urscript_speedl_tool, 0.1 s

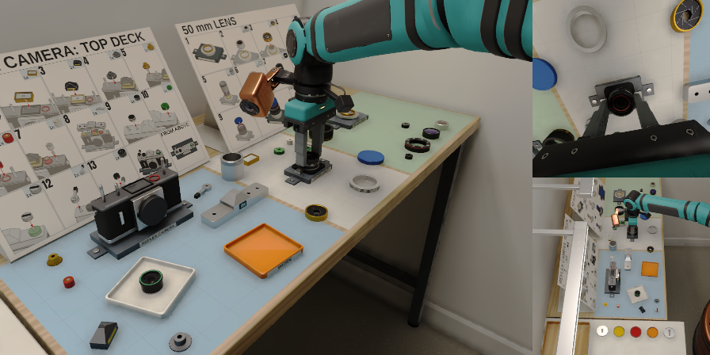R 84 380 762, 0 100 0, -65 0 -76, 43. Camera 419, 0 49 87, 100 1 0

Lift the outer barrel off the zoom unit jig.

speedl(in_tool([0.000, 0.000, -0.039, 0.00, 0.00, 0.00]), a=5)
rq_move(177)
